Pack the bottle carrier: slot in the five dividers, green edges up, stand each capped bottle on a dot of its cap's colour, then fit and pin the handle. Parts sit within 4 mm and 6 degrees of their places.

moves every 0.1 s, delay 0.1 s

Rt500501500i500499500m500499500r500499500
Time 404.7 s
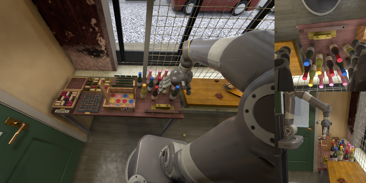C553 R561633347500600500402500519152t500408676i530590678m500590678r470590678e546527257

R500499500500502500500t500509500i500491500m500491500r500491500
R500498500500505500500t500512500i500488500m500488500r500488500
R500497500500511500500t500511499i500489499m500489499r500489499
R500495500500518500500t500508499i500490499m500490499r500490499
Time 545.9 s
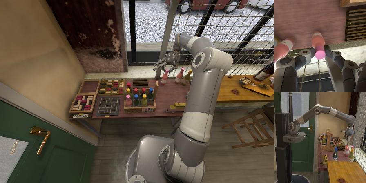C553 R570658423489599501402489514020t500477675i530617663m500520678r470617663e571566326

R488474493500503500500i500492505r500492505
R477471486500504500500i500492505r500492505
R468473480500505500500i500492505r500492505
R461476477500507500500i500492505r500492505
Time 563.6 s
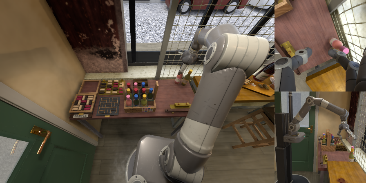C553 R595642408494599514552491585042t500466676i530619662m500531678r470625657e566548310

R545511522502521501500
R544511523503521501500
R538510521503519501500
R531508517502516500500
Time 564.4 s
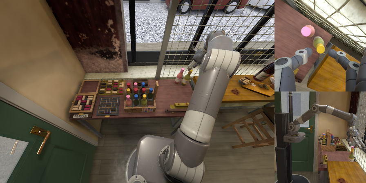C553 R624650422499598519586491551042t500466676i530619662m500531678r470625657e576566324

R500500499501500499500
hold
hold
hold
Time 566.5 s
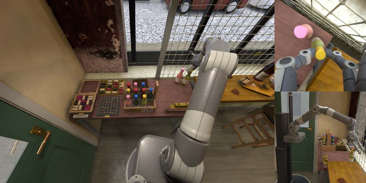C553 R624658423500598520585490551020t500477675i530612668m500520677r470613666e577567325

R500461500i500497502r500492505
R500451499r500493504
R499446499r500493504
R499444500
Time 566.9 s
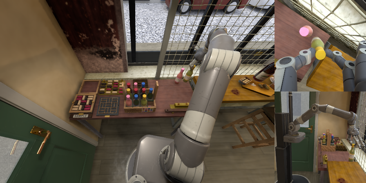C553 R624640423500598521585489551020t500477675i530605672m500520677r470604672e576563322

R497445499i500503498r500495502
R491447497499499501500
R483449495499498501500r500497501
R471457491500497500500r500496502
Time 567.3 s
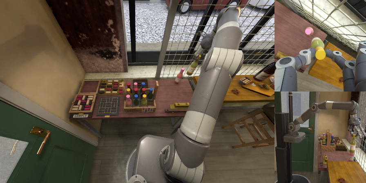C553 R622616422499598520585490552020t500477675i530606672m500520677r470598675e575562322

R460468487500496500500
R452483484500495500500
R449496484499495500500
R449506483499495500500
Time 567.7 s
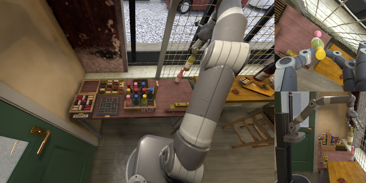C553 R604605416499598521582489557020t500477675i530606672m500520677r470595677e563548311

R450510483500495500500
R451512482500495500500
R450513482499495501500
R450513482499495501500
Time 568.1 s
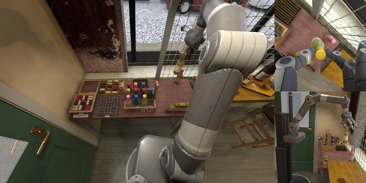C553 R581610409497598520577489563020t500477675i530606672m500520677r470594677e553539299

R451513481499495500500
R451512479500495500500
R452513479500494500500
R453514478499494500500
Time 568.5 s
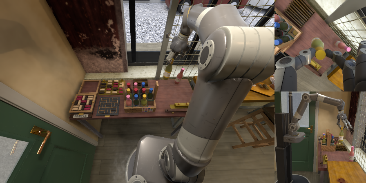C553 R559617400496598520572489569020t500477675i530606672m500520677r470594677e547534289

R453514477499495501500
R455516475500495501500
R458518474500495500500
R467520475500496500500
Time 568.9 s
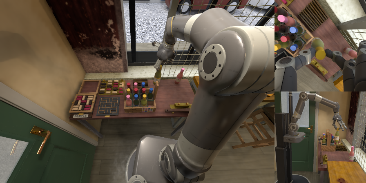C553 R538624390494598519566489574020t500477675i530606672m500520677r470594677e544531280

R476520479500497500500
R488517487
R496512495499499501500
R500506500
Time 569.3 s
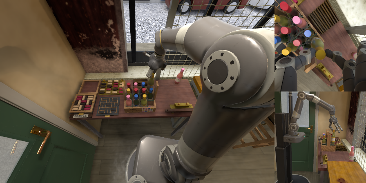C553 R529633383494598519563489577020t500477675i530606672m500520677r470594677e543530278

hold
R500498499
hold
hold
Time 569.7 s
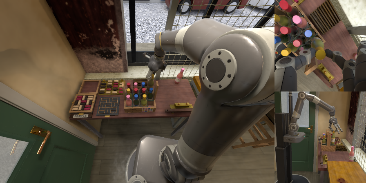C553 R529634383493598519563490577020t500477675i530606672m500520677r470594677e543530278

hold
R501503501
R502507501
R502512502
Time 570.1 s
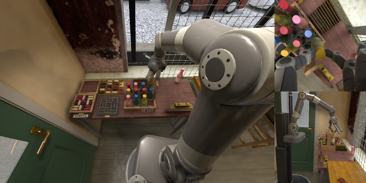C553 R529636383493598518563490577020t500477675i530606672m500520677r470594677e543530279

R501515501
R500518500
R499520499501500499500
R499524498
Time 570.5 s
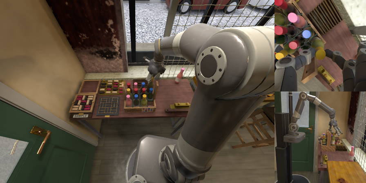C553 R529644383493598519563490577020t500477675i530606672m500520677r470594677e542531282

R498526498501500499500
R498522499
R499517500
R500512500
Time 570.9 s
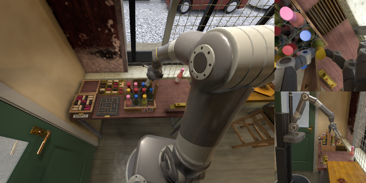C553 R529655383494598519563488577020t500477675i530606672m500520677r470594677e541533287

R501509499t500527488i500502499m500459478
Rt500509497i500501500m500485495
Rt500499500m500501500
Rt500498500m500502500
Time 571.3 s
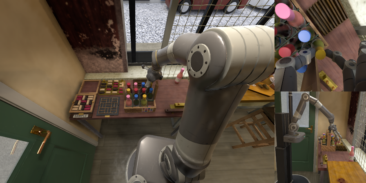C553 R529657383494598520563488577024t500475675i530606672m500522678r470594677e541533288

Rt500497500m500503500
Rt500496500m500503500
Rt500491500i500509494m500508500r500515492
Ri500507495r500520488
Rt500496500i500513490r500520487
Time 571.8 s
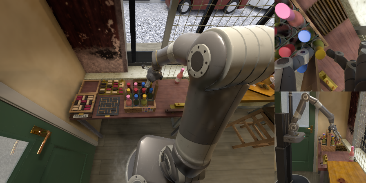C553 R529657383494598520563488577038t500468675i530610669m500529678r470606671e541533288

R500498500i500508494r500516489
R500494500i500508494
R500488500r500507494
R501477500i500505496
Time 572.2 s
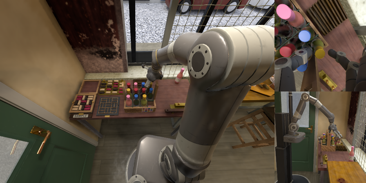C553 R529654383494598520563488577042t500466675i530618663m500531678r470622659e541533287

R502467500500499499500i500505495r500503497
R507458500499496498500i500505495r500503497
R514455501498491498500i500505496r500503497
R526460504497484497500i500503497r500503497
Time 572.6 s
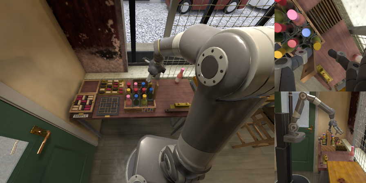C553 R532637383495598519557488581042t500466675i530619662m500531678r470620661e543530280

R536468506497479495500i500503497r500503497
R541482509497475494500i500505496r500503497
R544494511497472493500i500503497
R545504513497472492500r500506494
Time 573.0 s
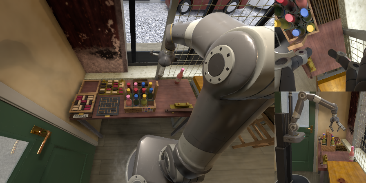C553 R549628386498599513522488597042t500466675i530620661m500531678r470618663e546531283

R544510515499472492500i500505496
R542513517500472492500i500503497
R542514518501472492500
R540514521502472492500i500505496
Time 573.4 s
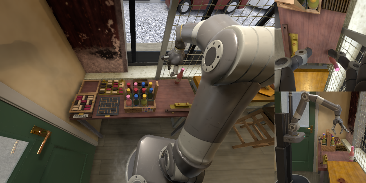C553 R569633394504599512477489597042t500466675i530617663m500531678r470619662e551535292

R539514523503472492500i500505496
R538514525504472493500
R537515527505472493500i500505496
R535515529505472494500
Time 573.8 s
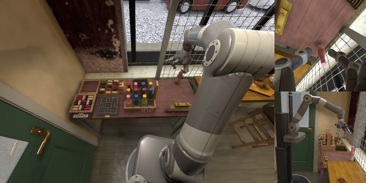C553 R586640405508598520437489577042t500466675i530622660m500531678r470619662e559540300

R533514530506472494500
R532514532507472495500i500503497
R530514533507472496500
R526513531507475497500
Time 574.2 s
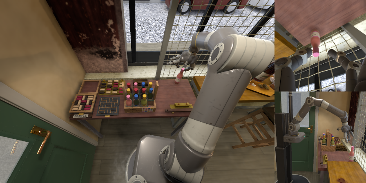C553 R600646419504595530410490543042t500466675i530622659m500531678r470619662e571548309

R520510526507480498500
R513506518505486499500
R507503511503492499500
R502502505
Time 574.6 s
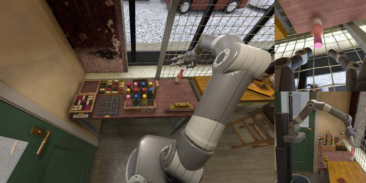C553 R607649428498593536403490520042t500466675i530622659m500531678r470619662e579555313

hold
R500499499501500500500
R500499500
R500500500
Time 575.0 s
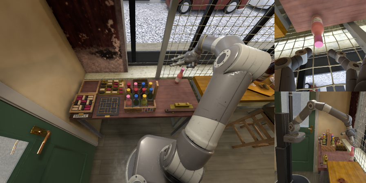C553 R607650428498593537402490520042t500466675i530622659m500531678r470619662e580555312

R499504499
R500509498t500504500i500503498m500495500
R501516497
R501521498t500504500
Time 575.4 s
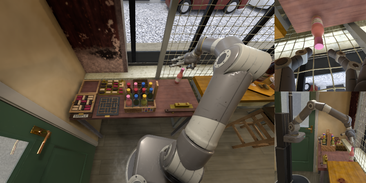C553 R607654427498593537402490520036t500469675i530623658m500528678r470619662e581556313

R500518499t500504500m500495500
R500511499t500504500
Rt500504500m500496500
R500501500t500504500m500495500
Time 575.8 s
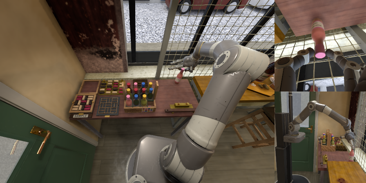C553 R607659427498593537402490520027t500473675i530624657m500524678r470619662e582557314

Rt500504500
Rt500499501m500499500
Rt500513495i500496503m500478491r500504497
R500500500t500527488i500493506m500459478r500500499
R500499500t500535482i500492506m500450468r500496503
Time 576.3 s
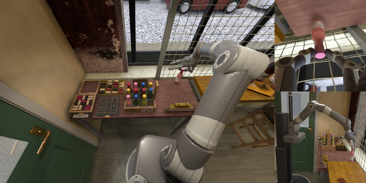C553 R607659427498593537402490520021t500476675i530621660m500520677r470620661e582557314

R500493500i500492506r500492506
R500485500t500535482i500492506m500450468r500492506
R499472499i500492505r500492505
R497461497500499500500t500534483i500492505r500492505
